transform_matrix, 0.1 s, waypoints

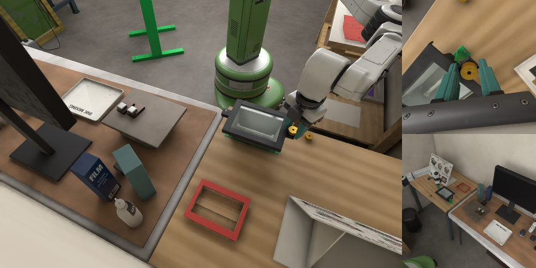R 683 -519 130, 1 0 -100, 100 -4 1, 35. Base. Camera 872 -969 692, -49 31 -81, 56 83 -3
matrix: 0.043 0.999 0.007 0.683 0.999 -0.043 -0.002 -0.519 -0.002 0.007 -1.000 0.130; gripper: 0.035
base: 0.000 0.000 0.000

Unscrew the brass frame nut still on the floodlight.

matrix: 0.514 0.858 0.009 0.683 0.858 -0.514 0.002 -0.520 0.006 0.007 -1.000 0.130
